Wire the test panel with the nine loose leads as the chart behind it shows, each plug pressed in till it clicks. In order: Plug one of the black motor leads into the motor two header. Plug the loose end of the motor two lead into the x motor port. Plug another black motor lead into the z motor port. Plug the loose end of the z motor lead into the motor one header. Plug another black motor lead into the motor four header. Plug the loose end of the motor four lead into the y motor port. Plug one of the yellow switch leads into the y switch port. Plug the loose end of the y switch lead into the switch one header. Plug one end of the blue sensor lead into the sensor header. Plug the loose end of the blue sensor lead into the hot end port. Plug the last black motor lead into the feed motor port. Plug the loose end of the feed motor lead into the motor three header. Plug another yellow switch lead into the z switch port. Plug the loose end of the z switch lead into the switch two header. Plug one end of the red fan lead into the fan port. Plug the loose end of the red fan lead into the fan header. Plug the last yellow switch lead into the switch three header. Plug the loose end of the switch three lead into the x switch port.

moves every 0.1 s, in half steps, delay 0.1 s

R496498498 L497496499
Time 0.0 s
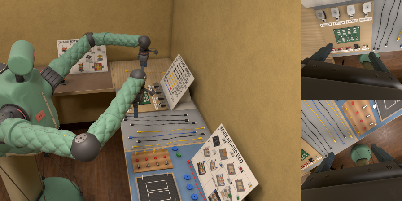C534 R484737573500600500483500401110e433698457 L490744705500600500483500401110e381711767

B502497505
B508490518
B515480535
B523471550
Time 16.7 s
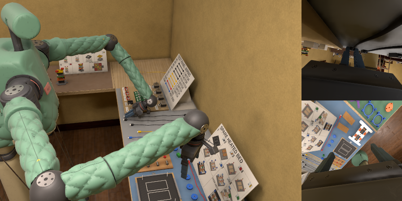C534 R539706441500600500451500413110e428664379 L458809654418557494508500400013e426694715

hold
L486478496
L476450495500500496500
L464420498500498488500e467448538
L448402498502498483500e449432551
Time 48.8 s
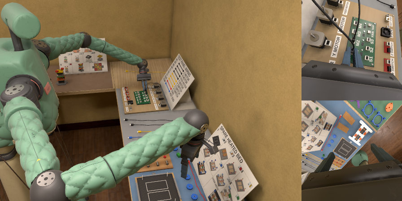C534 R539706441500600500451500413110e428665379 L492801728513572432402500482008e375701742

L500506500
L497506499
hold
L500506500
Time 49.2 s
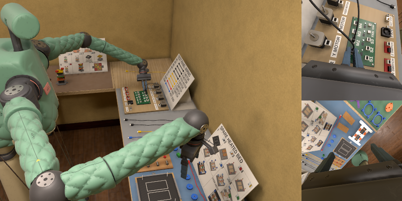C534 R539706441500600500451500413110e429665379 L492801728513572432402500482008e375701742

hold
hold
hold
hold
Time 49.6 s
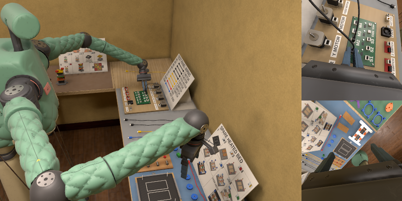C534 R539706441500600500451500413110e429665379 L492802728512572432402500482008e376701742

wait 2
L497504499
hold
L497506499
hold
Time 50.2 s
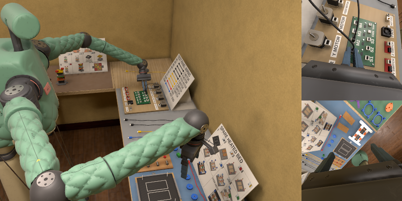C534 R539706441500600500451500413110e428665379 L492802728513572432402500482008e375701742

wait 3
L499502498
L499498498502500499510
L499496498502500499507
hold
hold
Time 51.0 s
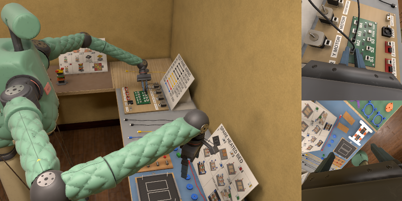C534 R539706441500600500451500413110e428665379 L492802728513572432402500482015e375701742

hold
hold
hold
hold
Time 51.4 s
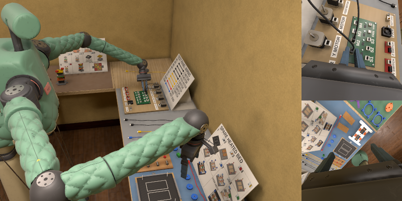C534 R539706441500600500451500413110e428665379 L492802728513573432402501482015e375701742

hold
hold
L497498499
L496498500
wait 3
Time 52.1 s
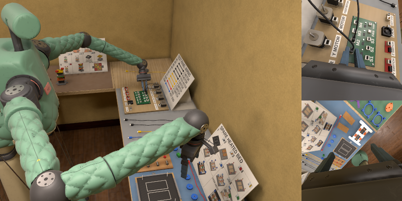C534 R539706441500600500451500413110e428665379 L491802728513572432402501482015e374701742

L499496498500500500511
hold
hold
L497498499
hold
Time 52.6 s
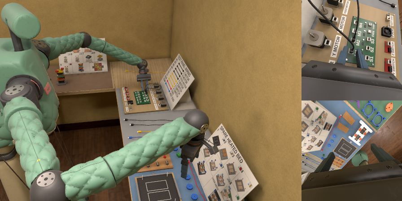C534 R539706441500600500451500413110e428665379 L491802728513572432402500482026e375701742

hold
L498496501500494500500
L498496501503484501500
L497498499503470501500
L497498499503454501500e468486512
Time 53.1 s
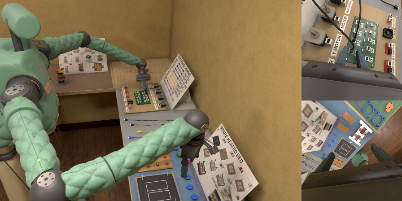C534 R539706441500600500451500413110e428665379 L492802729518573434403500474026e373701743

L496498500505438501500
L498496501506424503500
L496498500505424504500
L499496498505438504500
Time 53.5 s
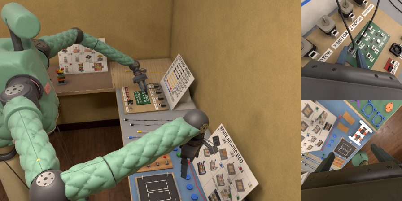C534 R539706441500600500451500413110e428665379 L491802729543576452425500433026e360695747

L499496498505446504500e499470505
L499498498502452503500
L498496501502458503500
L497496499502466503500
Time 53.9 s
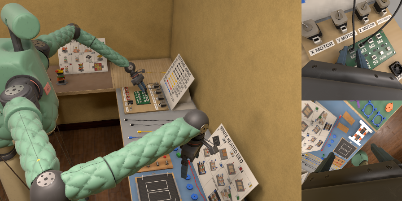C534 R539706441500600500451500413110e429665379 L491802729556578473456500410026e355688748

L496496498499470503500
L496498498499470503500
L496498498499470503500
L498498497501470502500
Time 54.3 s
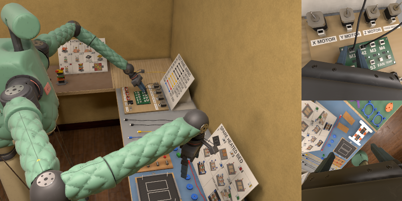C534 R539706441500600500451500413110e428665379 L491802728559580486476500403026e357683749

L497498499500464504500e501526497
L497498499500460504500
L496498500500458504500
L499496498501464502500
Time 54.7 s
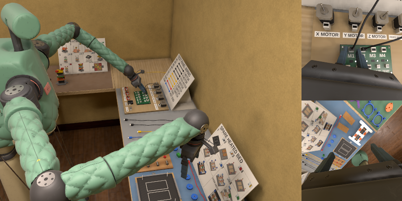C534 R539706441500600500451500413110e428665379 L491802728558581501502500400026e355686749

L499496498501474502500
L497498499500486500500
L500496500500496500473
hold
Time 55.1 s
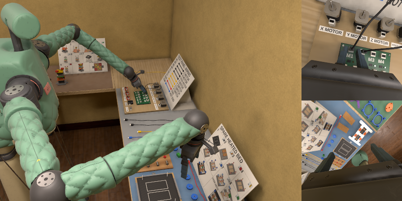C534 R539706441500600500451500413110e428665379 L491802728557582510518500402026e356689748

L497498499500500500500
hold
hold
hold
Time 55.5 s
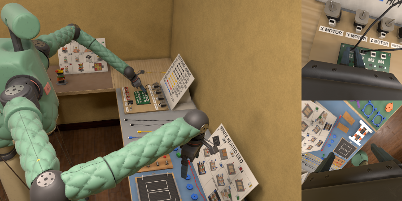C534 R539706441500600500451500413110e428665379 L491802728557582511518500402013e356689748

L497490499
L497478499
L497456499
L500438507
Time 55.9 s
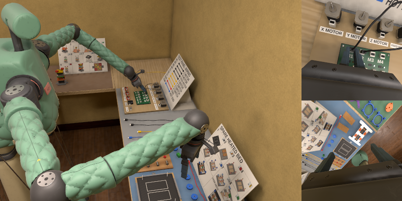C534 R539706441500600500451500413110e428665379 L491800728556582510518500402013e355688748

L515436533
L532444562
L548468581
L550496589
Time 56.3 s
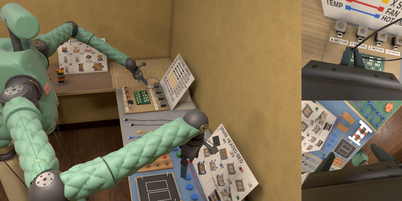C534 R539706441500600500451500413110e428665379 L495788737556582510518500402013e353684749

L539522570
L523538547501500497500
L508538521
L499526505
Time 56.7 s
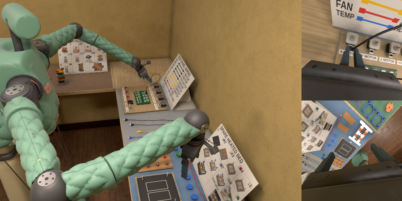C534 R539706441500600500451500413110e429665379 L503794750557582510518500402013e360686748

L496514498
hold
hold
hold
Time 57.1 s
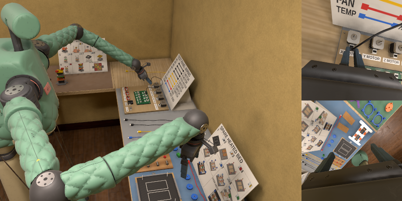C534 R539706441500600500451500413110e428665379 L503797750557581510518500402013e361688747

hold
hold
hold
L508502502
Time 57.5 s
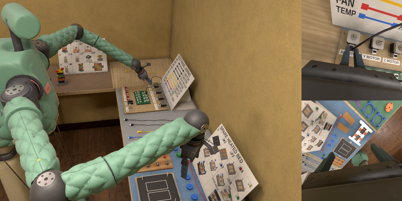C534 R539706441500600500451500413110e428665379 L503797750557581510518500402013e361688747

L519508505500498500500
L517512502
L506514499
L499514498e524506493
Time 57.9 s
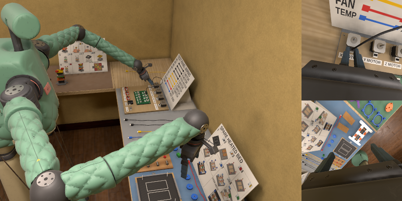C534 R539706441500600500451500413110e428665379 L506799751557582511518500402013e365689747

L496512500
L494508506
L493508509
L496510500
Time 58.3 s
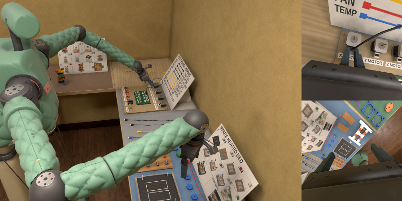C534 R539706441500600500451500413110e428665379 L506801751558581510518500402013e366690746

L498512492
L496514498
L494512506
L493512504
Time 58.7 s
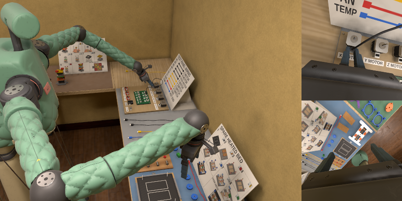C534 R539706441500600500451500413110e429665379 L506802751558581511518500402013e366690746

L494506501
L496500500
L497494499
hold
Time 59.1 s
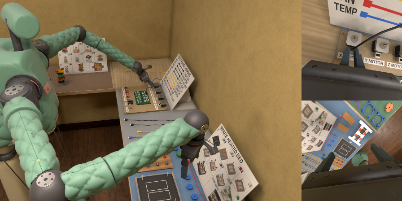C534 R539706441500600500451500413110e428665379 L506802751557581511518500402013e366691746

hold
hold
hold
L496496498
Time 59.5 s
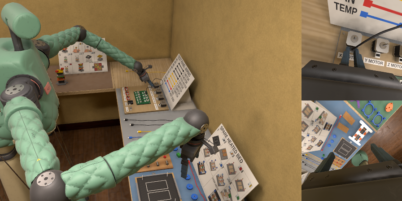C534 R539706441500600500451500413110e428665379 L506802751557582510518500402013e366690746

hold
hold
hold
L497496499500500500511
hold
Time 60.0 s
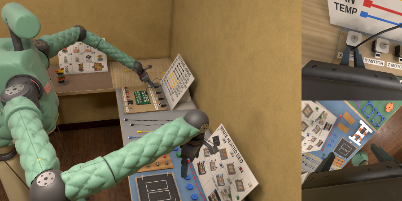C534 R539706441500600500451500413110e428665379 L506802751557581511518500402013e366691746

hold
hold
L498496497
L488492495
L475482496
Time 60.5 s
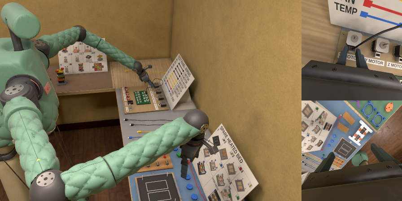C534 R539706441500600500451500413110e428665379 L506802751557581511518500402024e366690746

L470456497
L478426494500502500500
L493406476499512505500
L508400454498524513500
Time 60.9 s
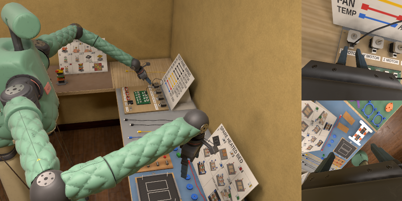C534 R539706441500600500451500413110e428665379 L502794750557581511518500402024e359687748

L523408433500540521500
L530422420502556527500e558476492
L533444414502566531500
L532460416505566532500
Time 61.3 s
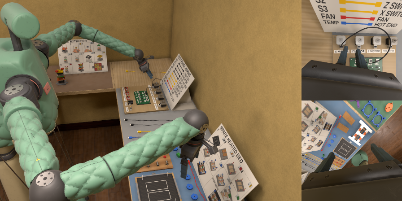C534 R539706441500600500451500413110e428665379 L505776738547588497491501400024e361681748

L529476418511566531500
L527484424514568529500e614496465
L525492428518568527500e614496461
L527494431521568525500e615496455
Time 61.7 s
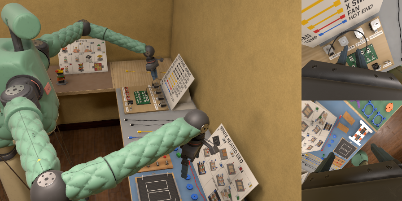C534 R539706441500600500451500413110e428665379 L512770721521597486445500416024e379679744

L525500436527568522500e609496452
L529498439529568518500e607492449
L530500441531568514500e603488446
L529500443532568511500
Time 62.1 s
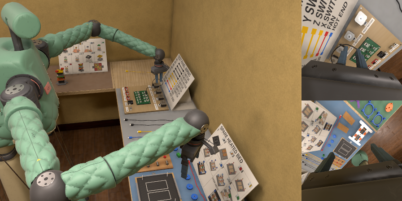C534 R539706441500600500451500413110e428664379 L518770707501600499412501453024e399676736

L532496444532568507500
L534500443534570503500
L535504445534568499500e571494451
L538506443534568494500e563488454
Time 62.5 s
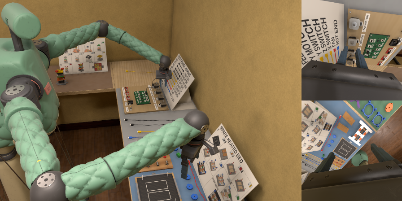C534 R539706440500600500451500413110e428665379 L525771695501597522400500501024e413674728

L540510442531568489500
L542512441529568486500
L542520438529568483500
L543522435527568479500e536514470
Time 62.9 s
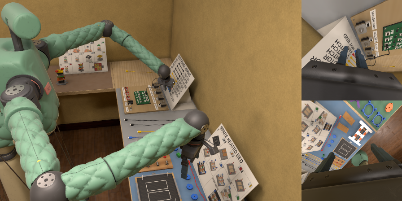C534 R539706440500600500451500413110e428664379 L534773683522589539413500549024e422671721

L545528430523568475500e530518473
L543534431519566473500e527526475
Re518500510 L544540428515566470500e524540477
L543550424511566471500e518558480
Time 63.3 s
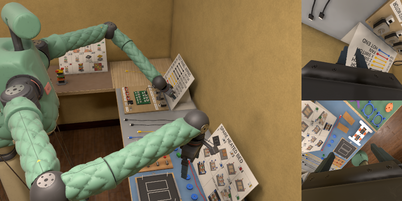C534 R539706441500600500451500413110e428664379 L544779668555576535446500584024e427673717

L540556426507560473500
L537552429504550475500
L529550439502536483500
L523542452498520489500
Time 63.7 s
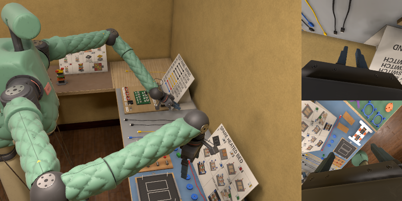C534 R539706441500600500451500413110e428665379 L554790652578561511487499599024e429685714

L514522473499508494500
L502508492
L498498501
hold
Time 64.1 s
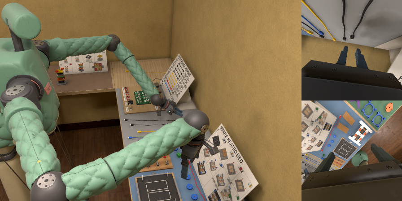C534 R539706441500600500451500413110e428665379 L557796645582557503496499600024e431693711

hold
hold
L499498503
L499498505
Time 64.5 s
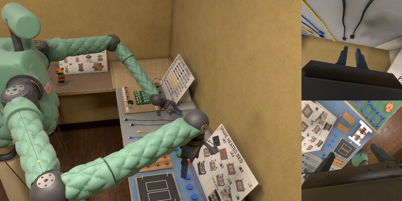C534 R539706441500600500451500413110e428665379 L557796645582557503496500600024e431693711

hold
hold
hold
L513510499500502500500
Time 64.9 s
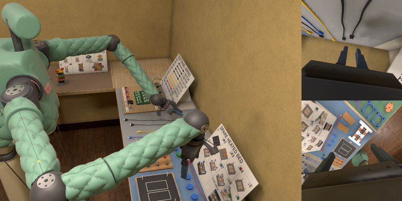C534 R539706441500600500451500413110e428665379 L557796646582557503496500600024e431693711

L530524496
L541540495500504500500
L540546497
L527542498
